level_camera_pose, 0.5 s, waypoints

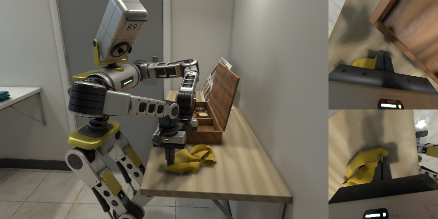R 19 477 734, 5 100 -1, -97 5 25, 3. L 68 478 852, -4 100 -2, 90 4 44, 2. Base. Camera 1311, 0 34 94, 100 1 0
R505619434505600499403505525003 L517619463496600498590504544002 B500500500

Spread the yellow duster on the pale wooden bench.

R507605430517599497404517522004 L519605461510600500594491533003
